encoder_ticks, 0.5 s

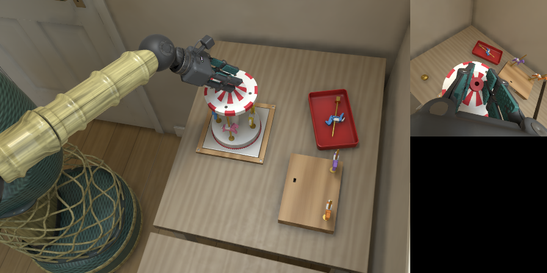R joints 149 26 44 104 98 45 65, 827 -84 269, 69 7 -72, 9 -100 -1, 27. Torso joints 471. Camera 817 -785 1177, -7 51 -86, 98 -11 -15
3743,2348,2545,3237,3158,2564,2792,27,471

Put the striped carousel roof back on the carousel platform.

3738,2345,2538,3246,3142,2554,2811,0,471
